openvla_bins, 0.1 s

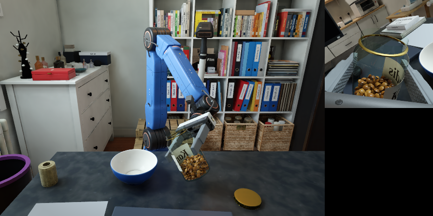R 56 130 614, -41 46 -79, -72 37 59, 85. Camera 446, 0 -95 -32

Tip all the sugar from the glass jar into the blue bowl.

112 130 122 127 135 125 149
